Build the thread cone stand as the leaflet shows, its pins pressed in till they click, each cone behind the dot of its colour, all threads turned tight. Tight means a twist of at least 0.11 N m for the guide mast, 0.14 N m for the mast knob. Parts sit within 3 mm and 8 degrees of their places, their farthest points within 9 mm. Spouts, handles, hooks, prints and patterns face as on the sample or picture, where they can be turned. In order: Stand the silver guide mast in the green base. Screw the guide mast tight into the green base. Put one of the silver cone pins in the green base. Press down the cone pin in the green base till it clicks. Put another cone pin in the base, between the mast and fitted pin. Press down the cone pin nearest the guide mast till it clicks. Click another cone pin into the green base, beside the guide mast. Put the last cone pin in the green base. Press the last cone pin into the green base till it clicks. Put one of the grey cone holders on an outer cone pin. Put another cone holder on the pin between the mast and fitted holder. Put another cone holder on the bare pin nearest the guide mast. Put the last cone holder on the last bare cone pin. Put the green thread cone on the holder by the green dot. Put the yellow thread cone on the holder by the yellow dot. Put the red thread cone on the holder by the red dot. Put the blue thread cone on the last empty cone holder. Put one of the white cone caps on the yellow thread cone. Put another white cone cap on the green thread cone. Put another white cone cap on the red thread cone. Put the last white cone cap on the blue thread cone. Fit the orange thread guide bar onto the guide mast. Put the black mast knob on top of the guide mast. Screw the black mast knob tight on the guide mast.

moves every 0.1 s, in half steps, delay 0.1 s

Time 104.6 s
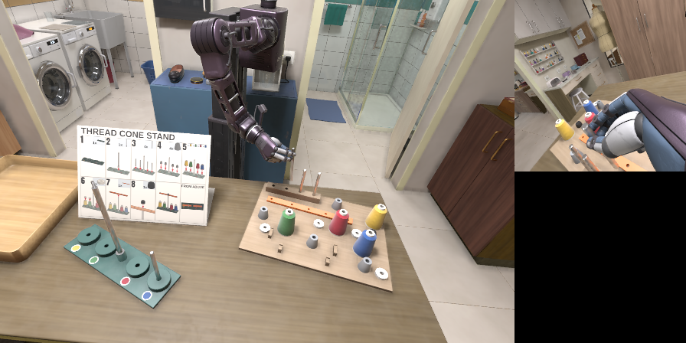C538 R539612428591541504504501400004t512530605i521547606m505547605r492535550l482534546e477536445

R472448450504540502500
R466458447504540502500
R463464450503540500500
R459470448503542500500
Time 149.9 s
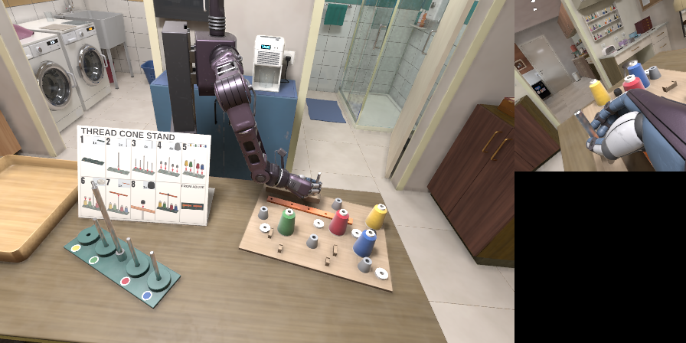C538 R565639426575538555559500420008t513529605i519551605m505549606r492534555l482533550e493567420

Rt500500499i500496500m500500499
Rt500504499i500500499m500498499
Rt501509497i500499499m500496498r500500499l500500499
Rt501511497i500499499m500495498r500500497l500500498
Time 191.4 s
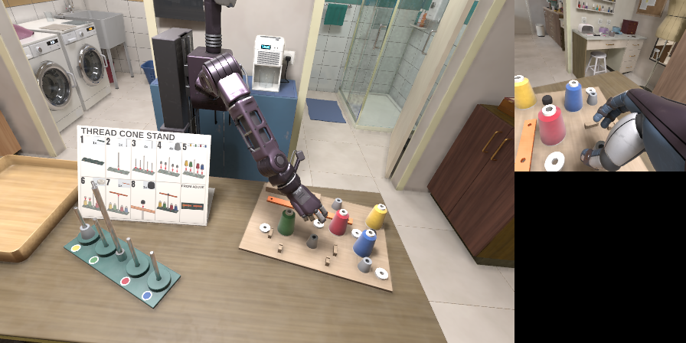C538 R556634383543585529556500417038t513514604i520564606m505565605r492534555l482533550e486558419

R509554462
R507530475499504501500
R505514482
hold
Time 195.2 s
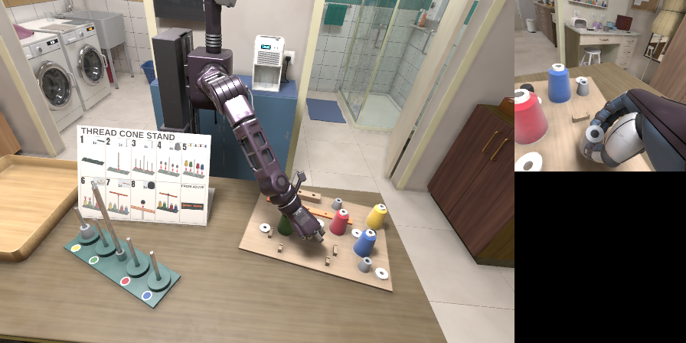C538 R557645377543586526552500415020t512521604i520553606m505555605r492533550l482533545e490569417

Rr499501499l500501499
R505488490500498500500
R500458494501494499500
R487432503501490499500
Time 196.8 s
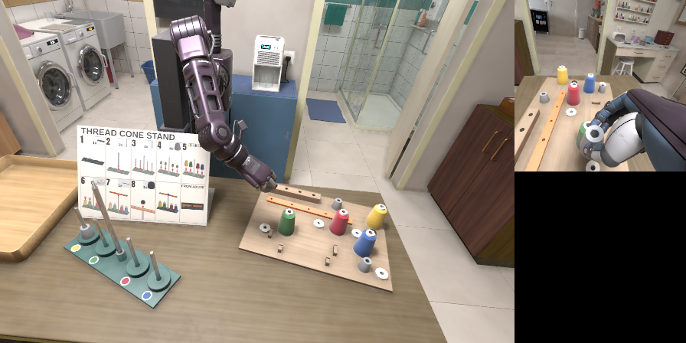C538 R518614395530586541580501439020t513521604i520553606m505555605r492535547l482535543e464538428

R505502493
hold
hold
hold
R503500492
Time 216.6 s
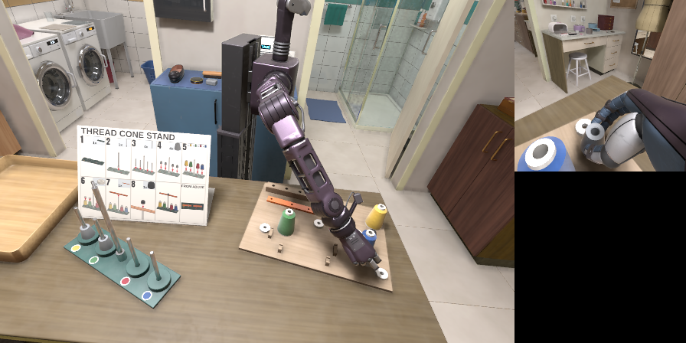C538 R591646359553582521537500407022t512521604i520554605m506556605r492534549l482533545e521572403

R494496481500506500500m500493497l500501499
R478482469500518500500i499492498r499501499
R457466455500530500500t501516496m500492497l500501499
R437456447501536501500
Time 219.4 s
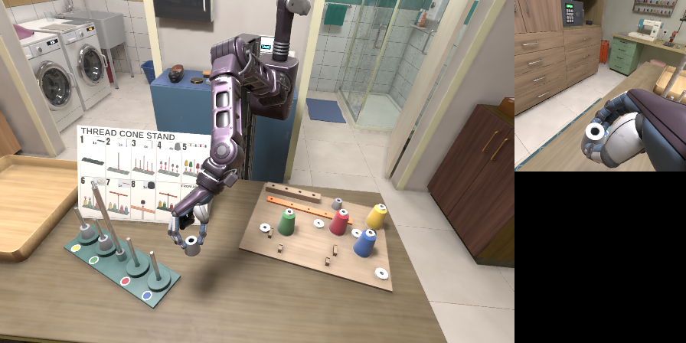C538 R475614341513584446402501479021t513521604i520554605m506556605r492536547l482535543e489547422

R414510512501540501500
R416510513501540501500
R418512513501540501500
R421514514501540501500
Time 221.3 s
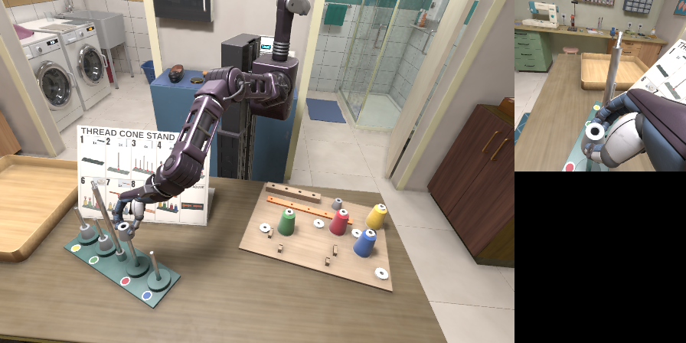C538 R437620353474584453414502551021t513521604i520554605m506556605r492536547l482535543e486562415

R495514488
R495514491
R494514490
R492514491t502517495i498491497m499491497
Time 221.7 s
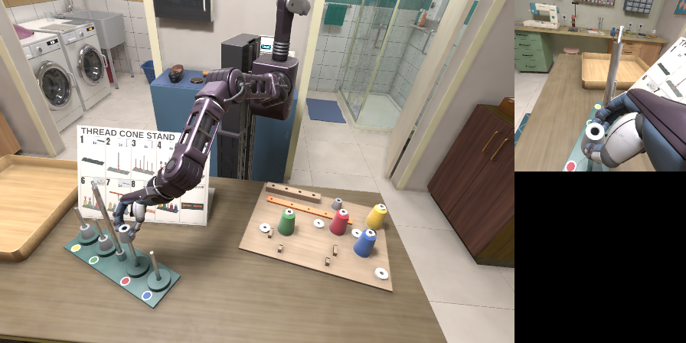C538 R437621352474584452414502550021t513521604i520554605m506556605r492536547l482535543e487562415

R492516491
R492514491
R492512491
hold
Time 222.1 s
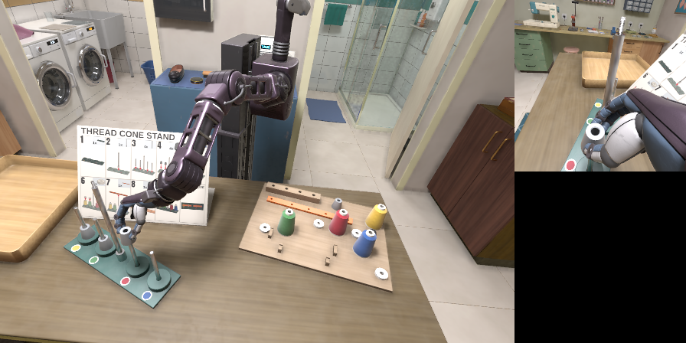C538 R437623352474584452414502550021t513521604i519554605m505556605r492536547l482535543e487563415

hold
hold
R492532491
R492558491
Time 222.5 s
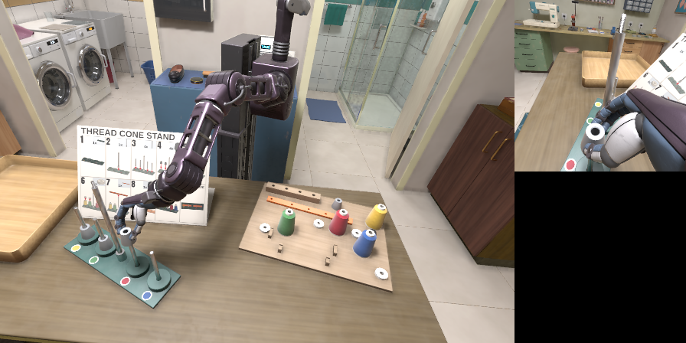C538 R437624352474584452414502550021t513521604i519554605m505556605r492536547l482535543e487564414

R492576491
R489580491
R488582492
R488580492500502503500
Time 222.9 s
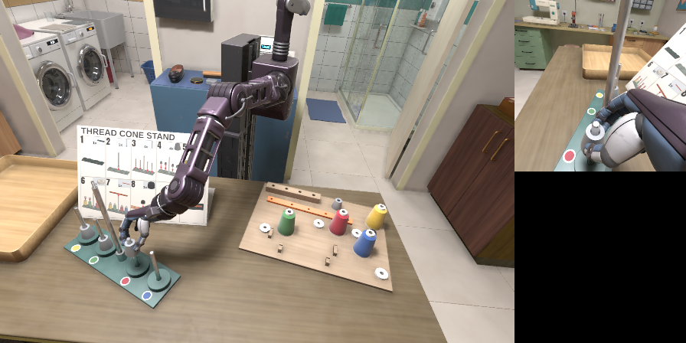C538 R437636352474584452413502550021t513521604i519554605m505556605r492536547l482535543e488571411

R486570493
R485554492
R485534492
hold
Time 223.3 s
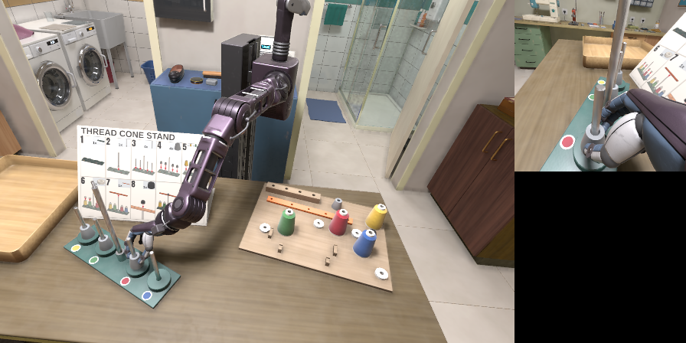C538 R437649352473583451413501550021t513521604i519554605m505556605r492536547l482535543e491580409

hold
Rt500517496
hold
Rt500509498i500496499m500496499
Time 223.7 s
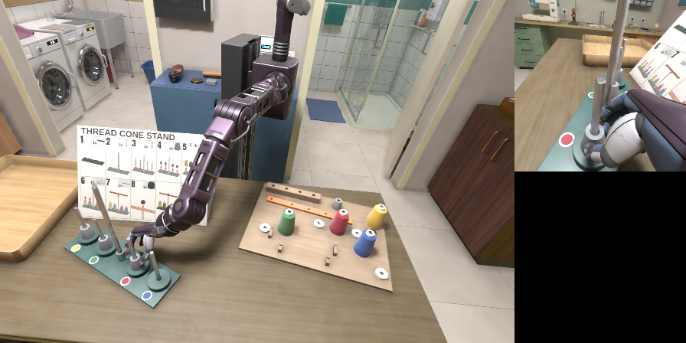C538 R437650353473583451413501550021t513521604i519554605m505555605r492536547l482535543e492581408

Rt501500500i500501500m500500501
Rt500498500i500502500m500502500
Rt500496500i500504500m500504500
Rt500494499i500507500m500507499r500500501l500500501
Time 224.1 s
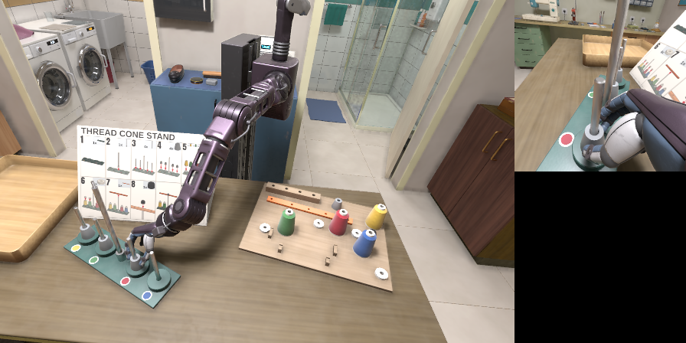C538 R437650353473583451413501550025t513519605i520556605m505557605r492536547l482535543e492581408

Rt500496500i500507500r500500503l501498502
Rt500498500m500504500r500498505l500498504
Rr500499503l500499503
R484494491t500501500r500498503l500500502
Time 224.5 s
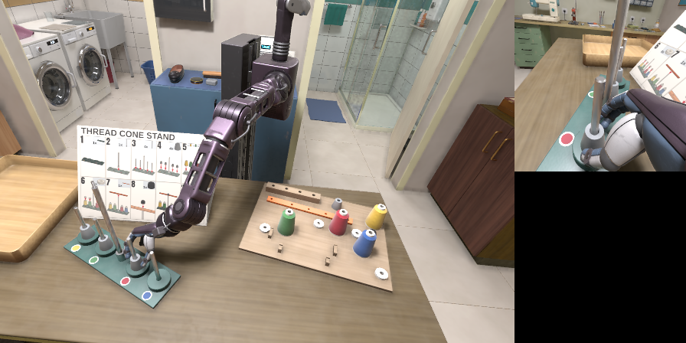C538 R437650353473583451413501550037t513514604i520563605m505564605r492535551l482533546e492581408

R485468489r500499503l500501503
R486460491r500499503e473416527
R489480491l500500501
R489502491501502499500r500500501l501499502
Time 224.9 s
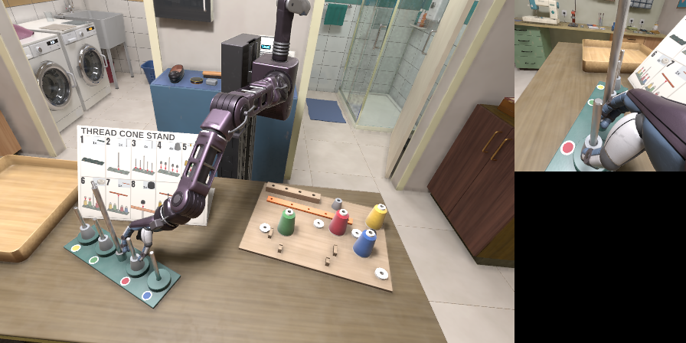C538 R437643353473583452413501550036t513515604i520564605m505564605r492534554l482534549e490576410

Rr500500501
R486508491l500500501
hold
R489504494t500499500i500501500m500501500
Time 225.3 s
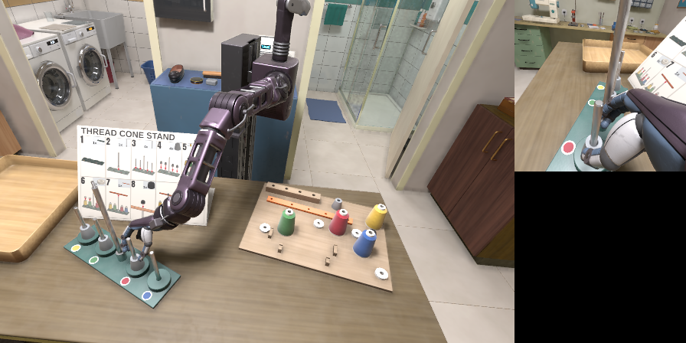C538 R437643352473584452413501550036t513515604i520564605m505564605r492533555l482533550e489576410

R493494498
R501478504
R513460518
R525450531
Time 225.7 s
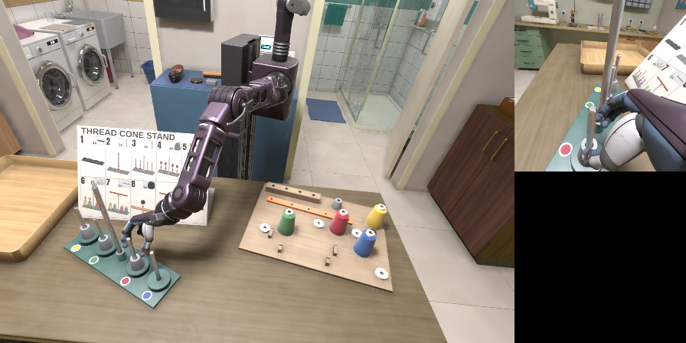C538 R439639354473584452414501551038t513514604i520564605m505565605r492533555l482533550e488572411

R537448542
R544456549e505376557
R544470552500500500500e509390556
R540482548e513408550
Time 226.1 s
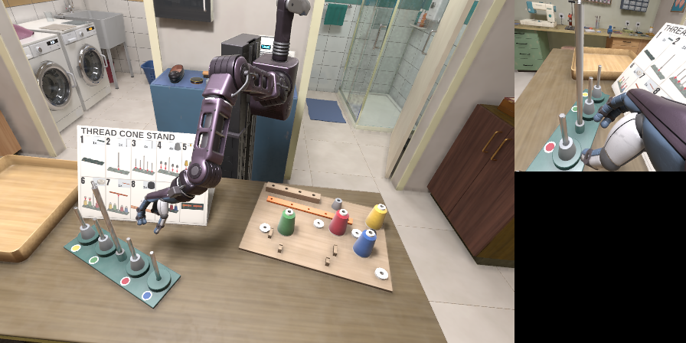C538 R447628364473583452414501550038t513514604i520564605m505565605r492533555l482533550e489555417

R524494527e510432539
R507500507e505452530
Re503462524
hold
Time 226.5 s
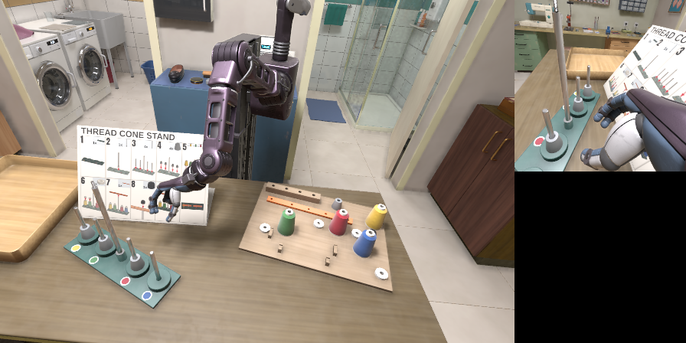C538 R452626370473583452414501550038t513514604i520564605m505565605r492533555l482533550e490547421

hold
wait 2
R496504493
hold
hold
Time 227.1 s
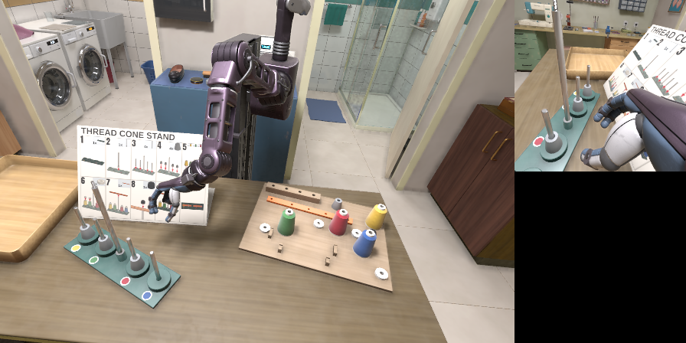C538 R451626370473583452414501551038t513514604i520564605m505565605r492533555l482533550e490547421

hold
B500501504
B501506516
B503512533
B504517549
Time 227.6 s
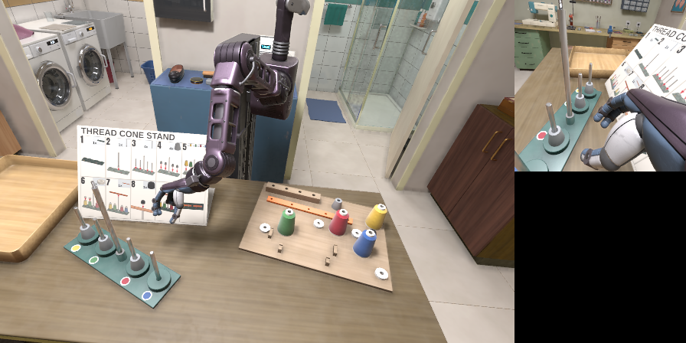C538 R456627369475584451412501548038t513514604i520564605m505565605r492533555l482533550e492547421

R503498497500500503500 B504521560
B505524566
B505524568
B504522563
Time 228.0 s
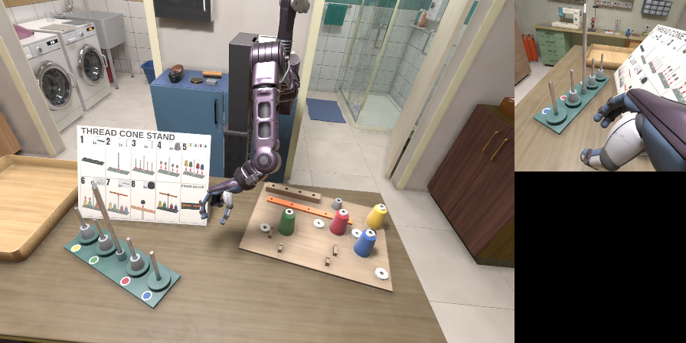C538 R490626370483583447405501531038t513514604i520564605m505565605r492533555l482533550e514547426

B504519554
B503514541
B502508525
B501503512
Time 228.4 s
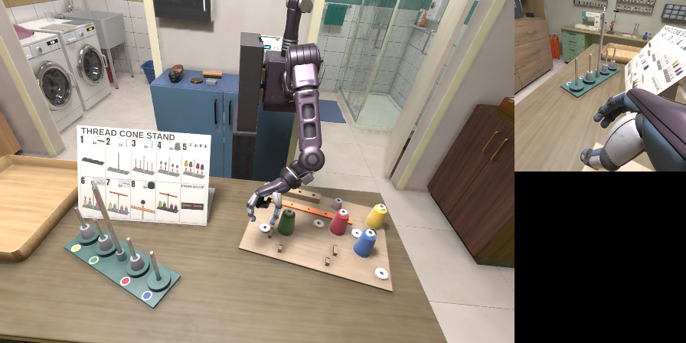C538 R519628372490583446401499517038t513514604i520564605m505565605r492533555l482533550e533546435

B501502515
R497504497 B504506530
B509512545
B512516558
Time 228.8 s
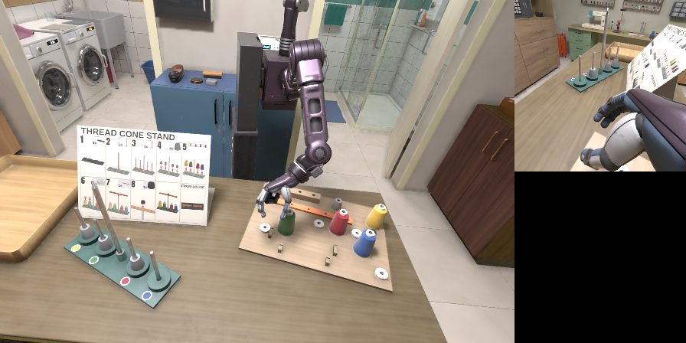C538 R528627376495583445401501510038t513514604i520564605m505565605r492533555l482533550e539544439

R501498504 B513519566
B513520568
B512519565
B511516558
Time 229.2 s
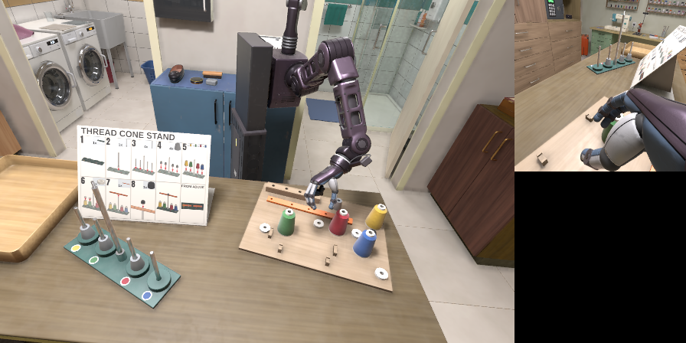C538 R564627388505583445400500491038t513514604i520564605m505565605r492533555l482533550e562543453

B509514546
B507510530
B504505513
hold
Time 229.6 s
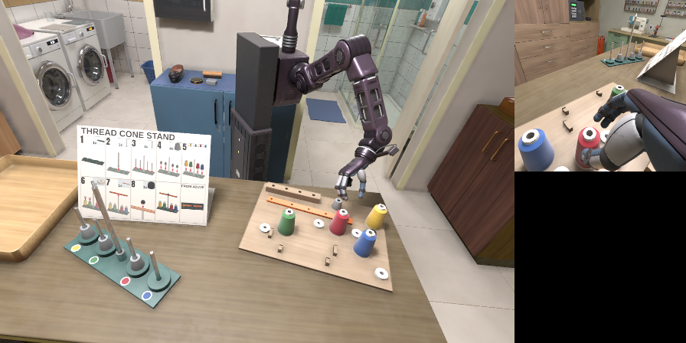C538 R586627400512583446402500479038t513514604i520564605m505565605r492533555l482533550e578542466

hold
hold
hold
hold
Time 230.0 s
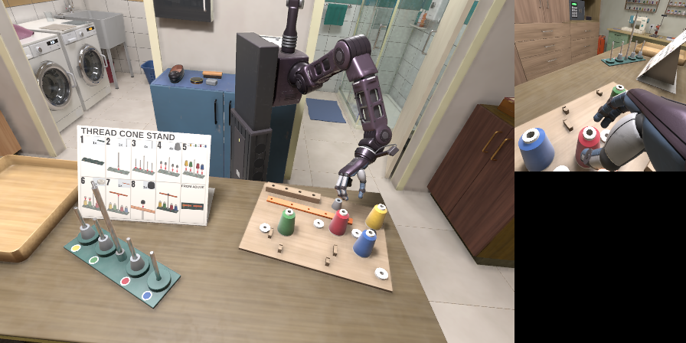C538 R586627399512583446402500479038t513514604i520564605m505565605r492533555l482533550e579542466

R501498504
hold
hold
R500508518
R501520537
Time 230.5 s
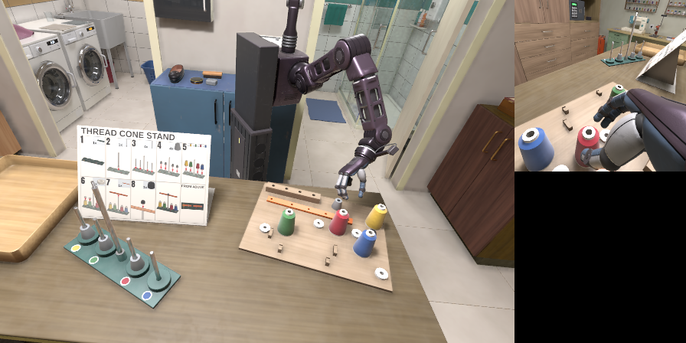C538 R586627400512583446402500479038t513514604i520564605m505565605r492533555l482533550e579542467

R501538555497500500500
R502552568
R501558571
R502556565499498501500
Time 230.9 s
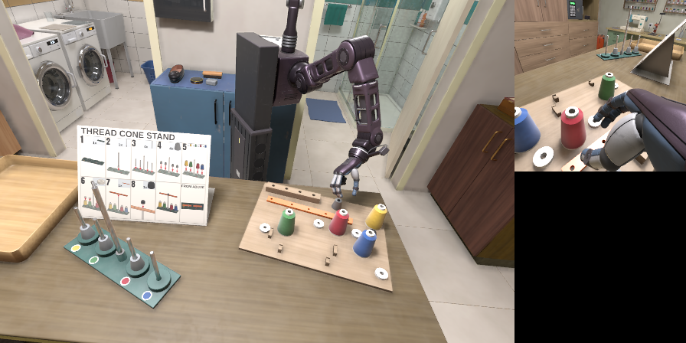C538 R586636411512583445402500479038t513514604i520564605m505565605r492533555l482533550e582543467

R501550550
R499538533497500500500
R500520516499500499500
hold
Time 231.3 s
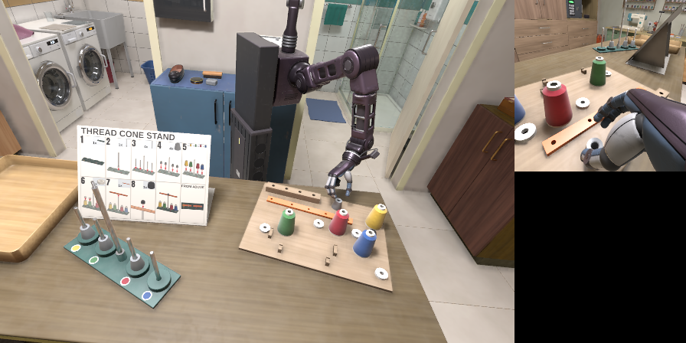C538 R586645420512582444402500478038t513514604i520564605m505565605r492533555l482533550e586548465

hold
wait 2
R500498503
R500496506
R498494507
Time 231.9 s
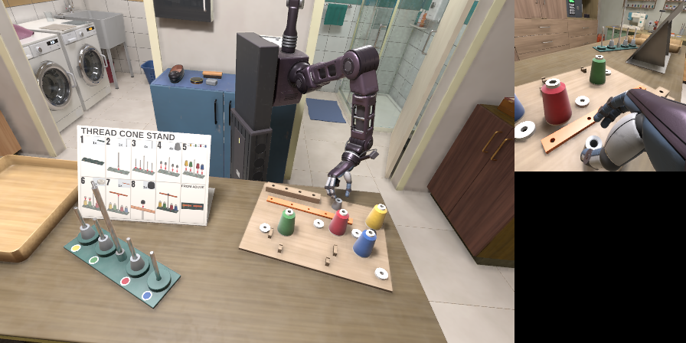C538 R586645420513582444402500478038t513514604i520564605m505565605r492533555l482533550e586549464

hold
hold
R500500503
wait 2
R501512501
R503530500
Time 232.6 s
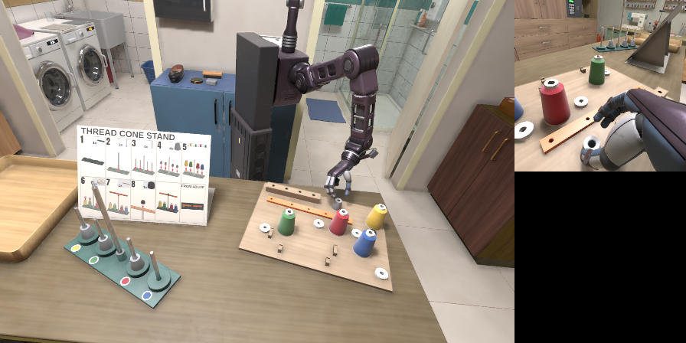C538 R586645420513582444402500478038t513514604i520564605m505565605r492533555l482533550e586548465

R501540499
R501538499
R501526501
hold
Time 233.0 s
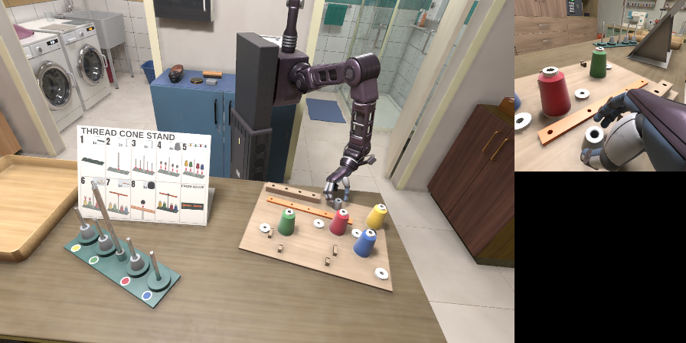C538 R586652420512582444402500478038t513514604i520564605m505565605r492533555l482533550e588554462

hold
Rt500502500i500498500m500498500
Rt500505500i500496500m500495500
Ri500496500
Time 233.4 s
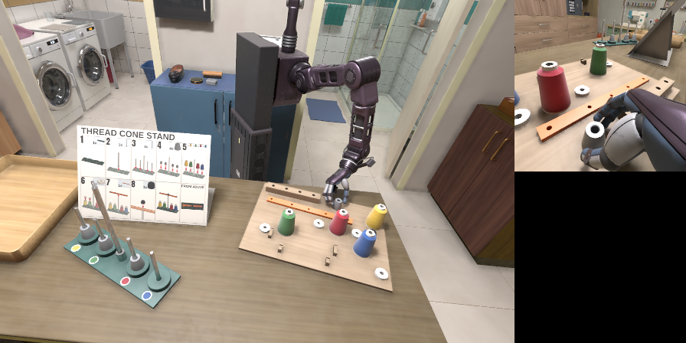C538 R586653420513582444402500478036t513515604i520564605m505564605r492533555l482533550e589556462

Rt500504500i500496500m500495500
Rt500504500i500496500m500495500
Rt500504500i500496500m500495500
Rt500504500i500496500m500495500
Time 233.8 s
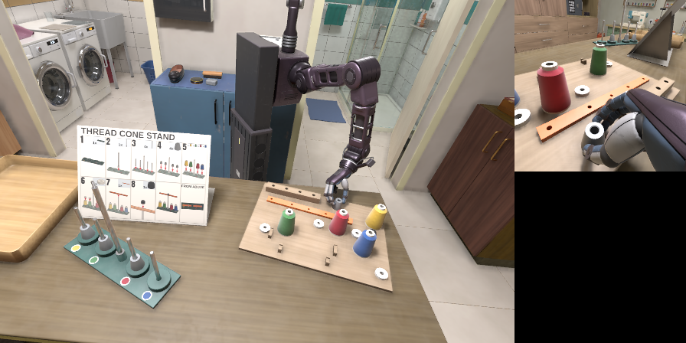C538 R586653420513582444402500478025t513520605i520558605m505558605r492533555l482533550e589556462

Rt499499500i500496500m500501500
Ri500495500
Rt500507499i500499500m500496499
Rt501516497i499497499m500492498r500500498l501500498
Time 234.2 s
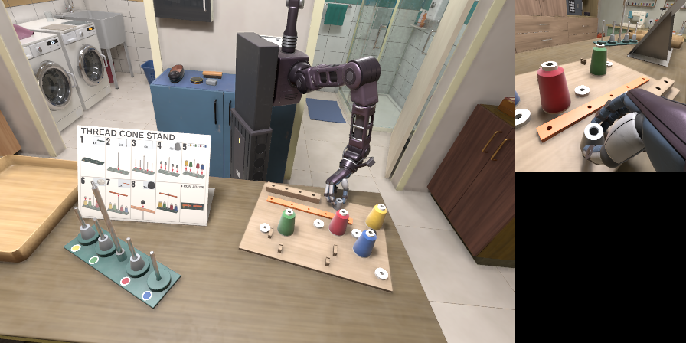C538 R586653420513582444402500478025t513519605i520555606m505558605r492533555l482533550e589556462

Rt502522494i499494498m500490497
Rt502519494i499492497r500500497
R500490503t502519494i499490497m500489496l500500498
R499478501r500500498
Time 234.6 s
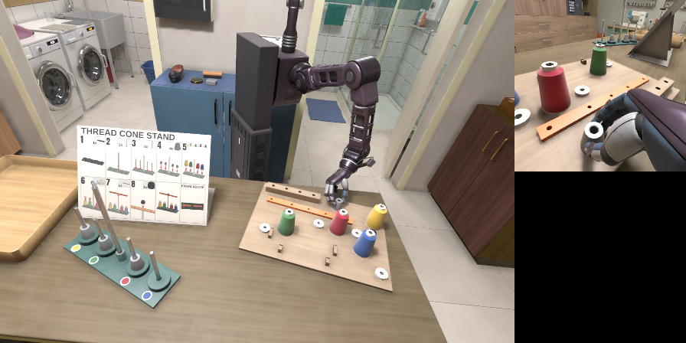C538 R586653420512582444402500478021t513522605i520556605m505556606r492533553l482533548e589556462

R499466501r500500498l500500498
R500460503
R501470504r500500498l501501498
hold
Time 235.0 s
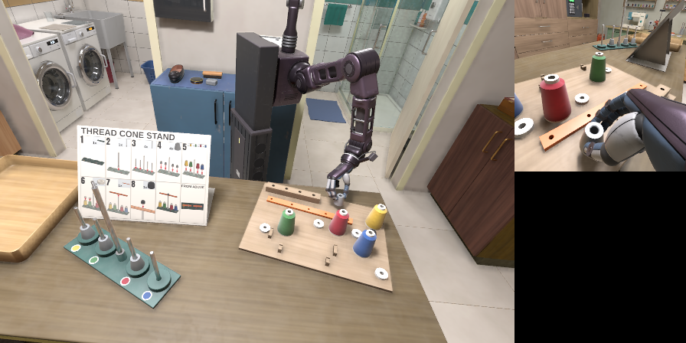C538 R586647420513582444402500478021t513522605i520556605m506556606r492533551l482533546e587550464

Rr500500498l500500498
hold
hold
R514478498500494500500r500501499l500501499
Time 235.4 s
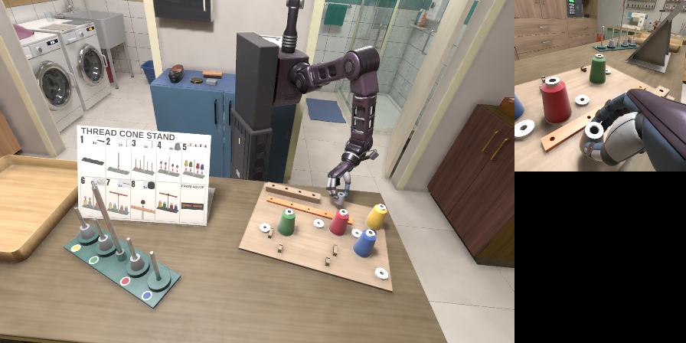C538 R586646420512582444402500478021t513522605i520556605m506556606r492533549l482534544e587549464

R533458492501488501500e485474510
R555438486501482501500
R572428485501480501500
R585424484501480501500r500501499
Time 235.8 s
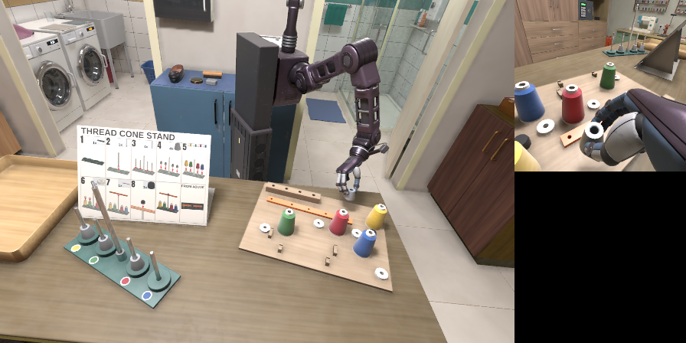C538 R594637418517583446405499469021t513522605i520556605m506556606r492534548l482535543e585544467

R593424484501480501500
R597430486503480500500
R600434489503480500500
R605442492501482501500m499488495r499501500
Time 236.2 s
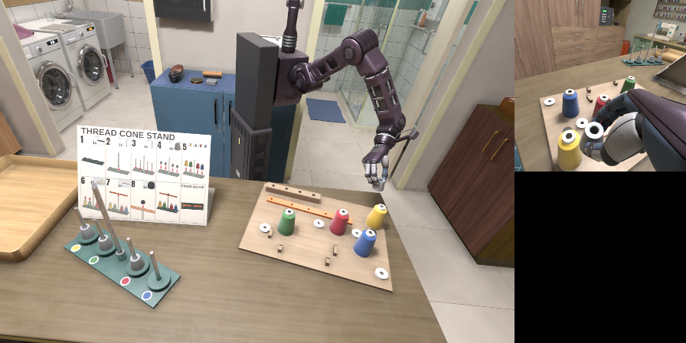C538 R614622414523584451410499456021t513522605i520556605m506556606r492535547l482535543e584539471

R607450494501484501500
R605468498501486501500
R594482500501488501500e553526506
R558494502500492500500e543516510
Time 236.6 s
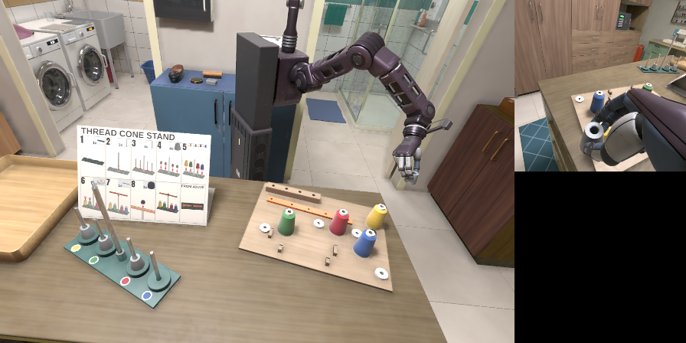C538 R635614413527585455415499447021t513522605i520556605m505556606r491536547l482535543e590542471

R522496504
hold
hold
hold
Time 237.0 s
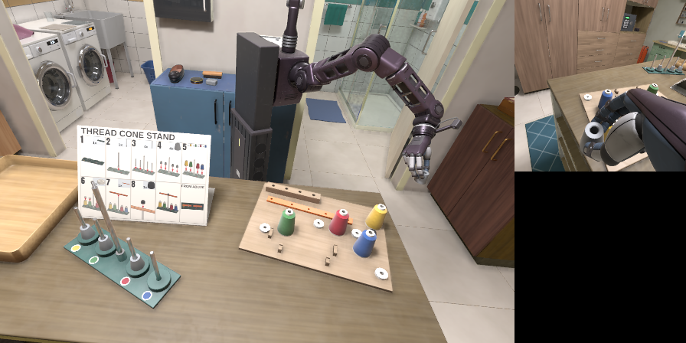C538 R640613413528585455416499445021t513522605i520556605m505556606r491536547l482535543e596543472

hold
B499500499
B493499491
B483497475
